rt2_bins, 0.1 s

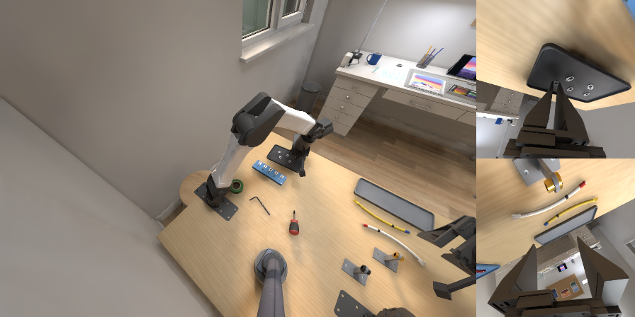R 319 -328 123, 61 19 -77, 6 95 29, 75. L 450 141 23, 39 19 -90, -39 92 2, 9. Camera -101 48 639, 48 39 -78, 63 -78 0

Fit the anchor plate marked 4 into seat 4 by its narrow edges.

0 128 128 128 128 128 128 0 116 136 133 126 131 119 255
